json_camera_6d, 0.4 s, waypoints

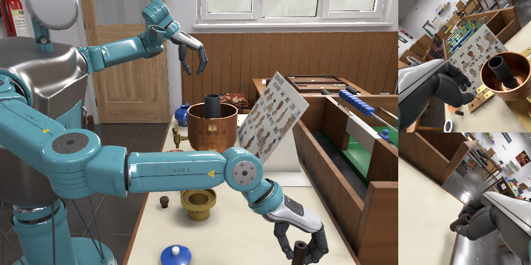R 191 235 596, 8 92 38, 98 0 -22, 14, tips 15 34 123, 24 64 125, 5 62 124. L -18 -208 1044, 10 92 39, -99 7 7, 14, tips 15 -33 124, 23 -62 125, 6 -61 125. Base. Camera 529, -1 -92 -40
{"right": {"position": [0.191, 0.235, 0.596], "rotation": [0.201, -0.389, 0.899, 0.976, 0.001, -0.217], "gripper": 0.014, "thumb": [0.015, 0.034, 0.123], "index": [0.024, 0.064, 0.125], "middle": [0.005, 0.062, 0.124]}, "left": {"position": [-0.018, -0.208, 1.044], "rotation": [-0.035, 0.394, -0.918, -0.995, 0.075, 0.070], "gripper": 0.014, "thumb": [0.015, -0.033, 0.124], "index": [0.023, -0.062, 0.125], "middle": [0.006, -0.061, 0.125]}, "base": [0.000, 0.000, 0.000]}

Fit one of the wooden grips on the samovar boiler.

{"right": {"position": [0.191, 0.231, 0.594], "rotation": [0.208, -0.388, 0.898, 0.975, 0.012, -0.221], "gripper": 0.000, "thumb": [0.016, 0.047, 0.119], "index": [0.023, 0.057, 0.123], "middle": [0.006, 0.055, 0.121]}, "left": {"position": [-0.018, -0.208, 1.044], "rotation": [-0.035, 0.394, -0.918, -0.995, 0.075, 0.070], "gripper": 0.014, "thumb": [0.015, -0.033, 0.124], "index": [0.023, -0.062, 0.125], "middle": [0.006, -0.062, 0.125]}, "base": [0.000, 0.000, 0.000]}
